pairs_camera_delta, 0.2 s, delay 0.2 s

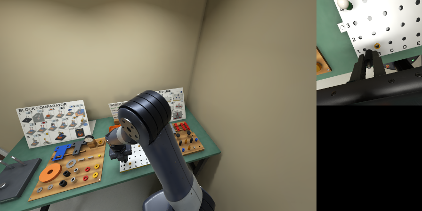R -204 326 638, 0 79 62, 97 -16 20, 17. Base. Camera 706, 0 -79 -61

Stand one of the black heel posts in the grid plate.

position x=-16 y=+12 z=+3 rotation rx=-0.2 ry=-0.2 rz=+0.3 grip=-16 | base forward=+0 left=+0 turn_left=+0.0
